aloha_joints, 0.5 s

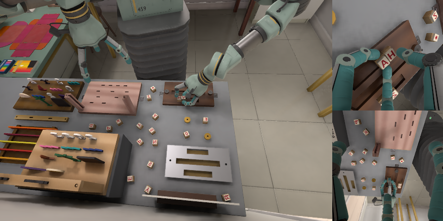R joints 108 47 -82 123 -111 124 76, 380 -200 280, 0 0 -100, -77 64 0, 142, tips 0 -82 147, 71 41 147, -71 41 147. L joints 94 36 -122 109 -81 42 -61, 417 63 37, -14 -51 -85, -24 -81 53, 33, tips 0 26 146, 19 -13 145, -20 -13 145. Torso joints 347. Base. Camera 812 -41 640, -49 3 -87, 18 98 -7
[1.638, 0.623, -2.122, 1.907, -1.415, 0.731, -1.062, 0.23, 0.000, 0.026, 0.146, 0.019, -0.013, 0.145, -0.020, -0.013, 0.145, 1.886, 0.817, -1.440, 2.154, -1.945, 2.165, 1.329, 1.00, 0.000, -0.082, 0.147, 0.071, 0.041, 0.147, -0.071, 0.041, 0.147, 0.347, 0.000, 0.000, 0.000]

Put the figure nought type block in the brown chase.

[1.682, 0.619, -2.103, 1.904, -1.388, 0.772, -1.056, 0.27, 0.000, 0.027, 0.146, 0.023, -0.014, 0.146, -0.023, -0.014, 0.146, 1.886, 0.817, -1.440, 2.154, -1.945, 2.165, 1.328, 1.00, 0.000, -0.082, 0.147, 0.071, 0.041, 0.147, -0.071, 0.041, 0.147, 0.347, 0.000, 0.000, 0.000]
